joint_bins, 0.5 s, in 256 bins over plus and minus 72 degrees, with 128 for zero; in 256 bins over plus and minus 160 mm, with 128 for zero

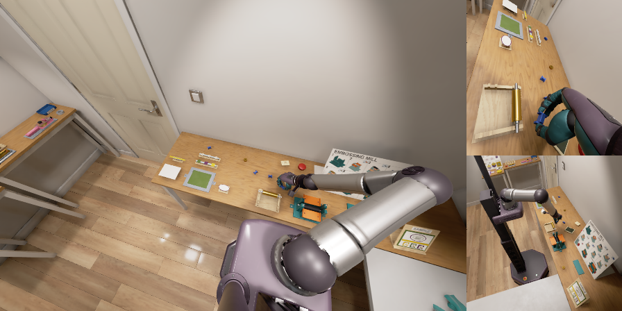R joints 46 78 33 106 -9 -1 -83, 454 -9 925, -5 -7 -100, 59 80 -9, 20, tips 15 30 124, 24 65 125, 6 66 125, -10 42 56, -22 42 51. Torso joints 950. Base. Camera 11 172 1823, 53 16 -83, 28 -96 0

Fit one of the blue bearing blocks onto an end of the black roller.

147 125 136 123 111 166 103 15 128 128 128 128 128 128 128 128 128 128 128 128 128 128 128 128 128 128 128
